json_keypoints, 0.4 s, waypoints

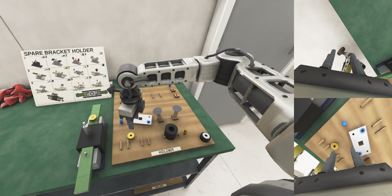R 415 -79 887, 0 0 -100, 82 -57 0, 44. L 287 443 979, 0 0 -100, 53 -85 0, 44. Base. Head -20 40. Camera 120 -29 1260, 72 -26 -65, -34 -94 0
{"right": {"points": [414.2, -78.3, 1006.8, 388.5, -60.2, 886.6, 440.8, -96.9, 886.9]}, "left": {"points": [287.5, 442.8, 1098.8, 304.1, 415.6, 978.8, 270.2, 469.4, 978.8]}, "base": [0.0, 0.0, 0.000], "head": [-0.350, 0.701]}

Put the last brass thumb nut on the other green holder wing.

{"right": {"points": [395.1, -57.5, 994.5, 363.2, -58.5, 874.5, 427.0, -56.9, 874.5]}, "left": {"points": [287.5, 442.8, 1098.7, 304.1, 415.7, 978.7, 270.2, 469.5, 978.7]}}
